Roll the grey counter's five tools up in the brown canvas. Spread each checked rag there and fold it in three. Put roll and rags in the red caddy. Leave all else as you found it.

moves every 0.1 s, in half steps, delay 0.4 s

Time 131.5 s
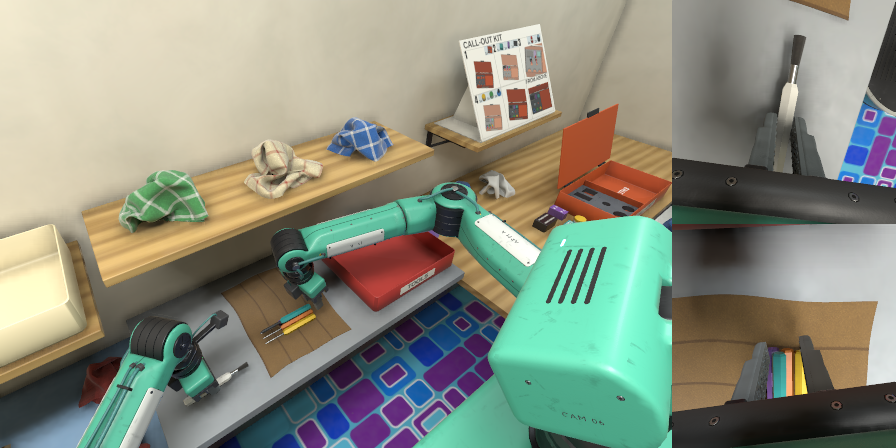C538 R487683405518597519573500431030e565621419 L436684352511597520562509422015e411657254

R526496493503466499500 L530496534517504511500
R526494493503468499500 L533496536517504511500
R525494491503468499500 L536494539517502511500
R524494492503466499500 L535494541517502511500
R524494492503466499500 L538496540515504510500
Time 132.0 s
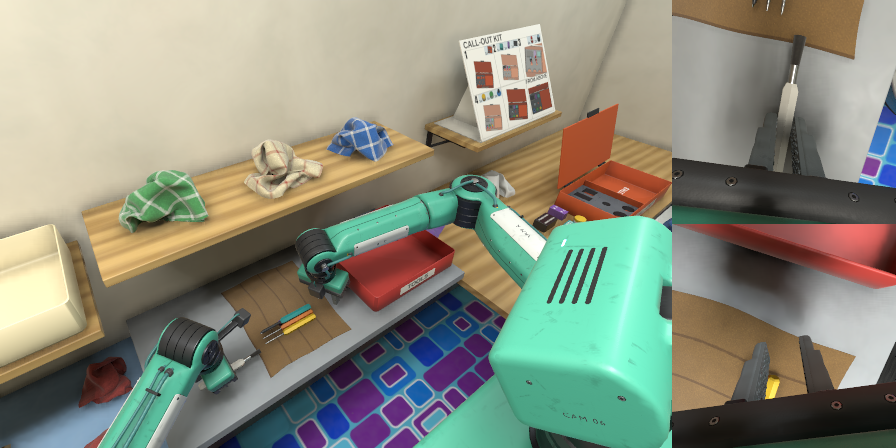C538 R497681406509596526592502461030e578619424 L443682361501593537557530424015e412660257

R524496492503466499500 L536496539512504511500
R525496491503466499500 L536496539511502508500
R525496491502468501500 L538496538509500505500
R524494492503468499500 L540498539
R524494492503468499500 L542500540
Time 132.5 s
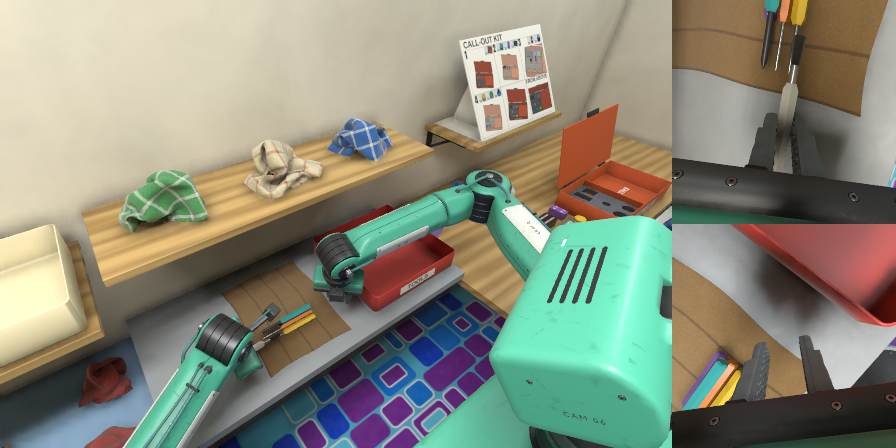C538 R502680405501595530599502490030e585617426 L451682371494587549552545427015e414664265

R523496492503468499500 L542498540
R523496490503466499500 L541498538501502503500
R523494490503466499500 L539498537
R523494490503468499500 L538498536500500500500
R520496492502474501500 L533498531
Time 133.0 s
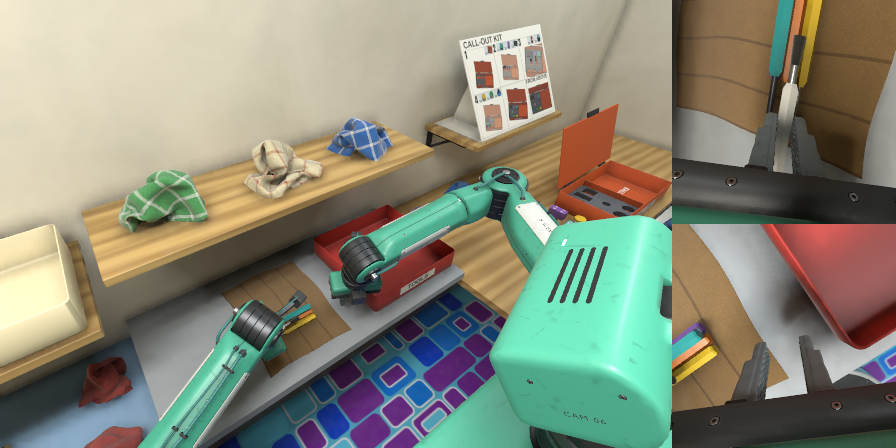C538 R509679402492595531598502522030e594616428 L462682382491584553550550429015e418667279

R515496492502480501500 L527498526
R510496494500486500500 L517498516
L508498506
R502498496500498500500
hold
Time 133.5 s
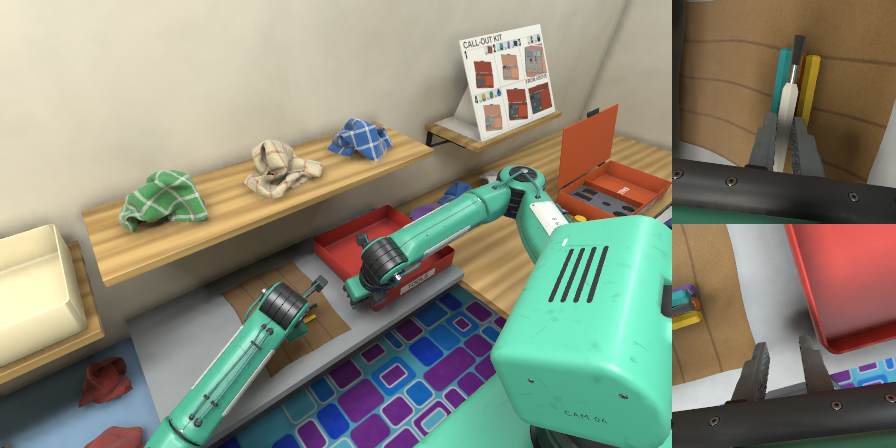C538 R515679400482594530587501549030e604616428 L471681392491584553549550429015e424669293

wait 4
R499498497 L500500496
hold
hold
hold
L501500498
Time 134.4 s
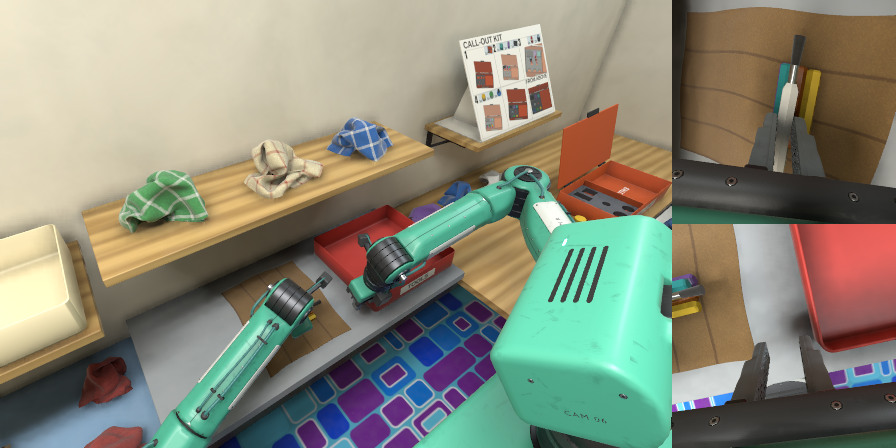C538 R516678400481594529585501553030e606616428 L473681394491584553549550429015e426669296

L501502498
L501504498
L502506496
L502506496
L502504496
L501502498
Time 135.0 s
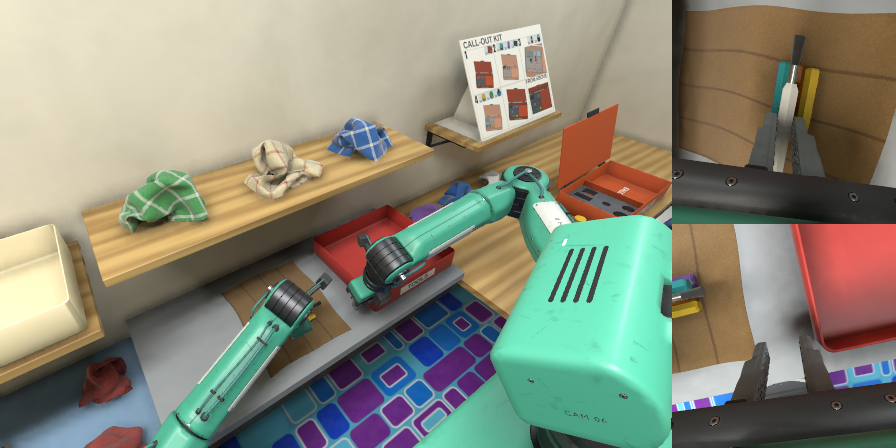C538 R515678400481594529585501553030e606615428 L473682394491584553549550429015e426669295

L501502498
hold
hold
hold
hold
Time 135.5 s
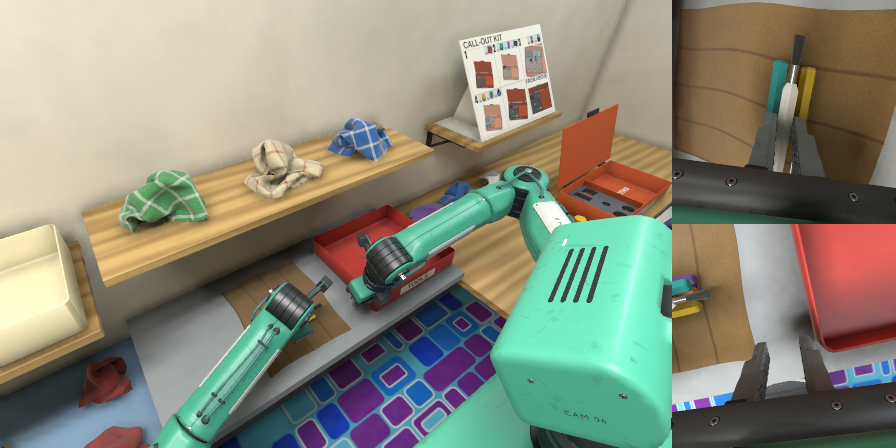C538 R515678400481594529585501553030e606615428 L473684394491584553549550429015e426670295

L501498498500500500510
L501498498500500500506
hold
hold
hold
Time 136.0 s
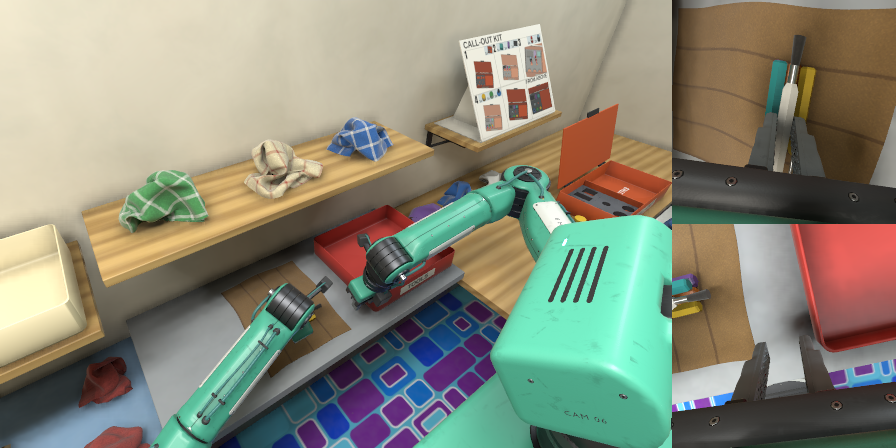C538 R515678400481594529585501553030e606615428 L473684394491584553549550429015e426670295

hold
hold
hold
L500498496
L500494496
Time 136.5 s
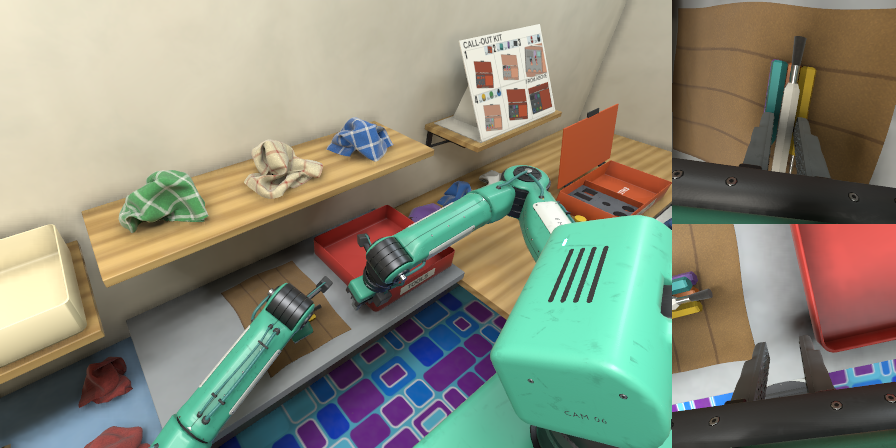C538 R515678400481594529585501553030e606615428 L473684393491584553549550429021e426670295

R499500497 L502488492
L502480488
R499498497 L502478483501496498500
R497498496 L501478480500492496509
R497500496 L498482478497486492500
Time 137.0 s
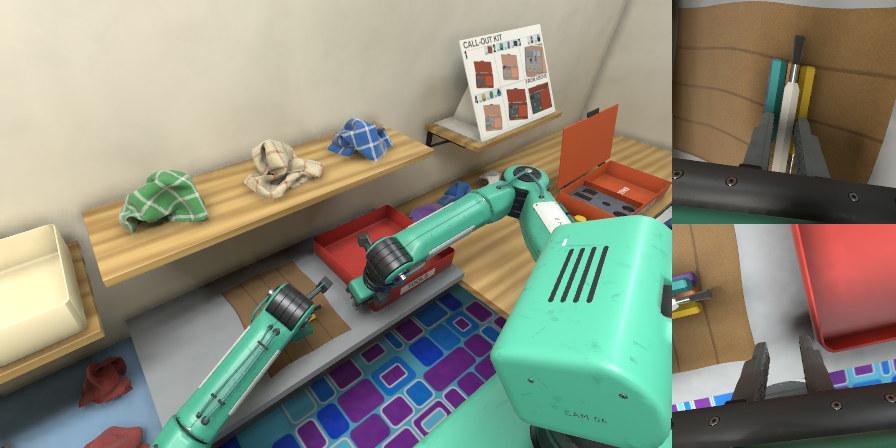C538 R515678400481594529585501553030e606615428 L473684393491584553549550429021e426670294

R496500495 L496486478498480487500
R494500494 L496492478498476483500
R493500492 L494494477497472480500
R491500491501498498500 L492496476497470480500
R489500490e482494500 L492496476497470480500
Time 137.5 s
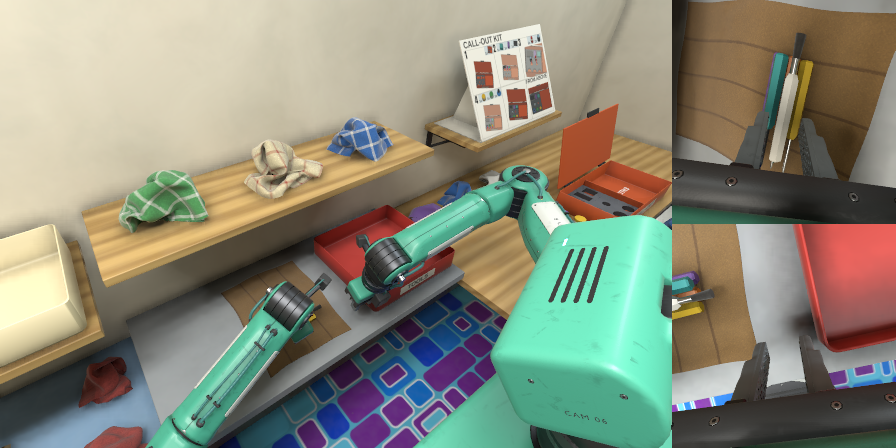C538 R515679399481594529585501553030e605616428 L473679389490585552555548432030e425669294

R488502489 L494496477497472480500
R486502488 L494498477497472480500
R486504488 L494496477497470480500
R486502488 L494496477497470480500
R486502488 L495498479498470483500
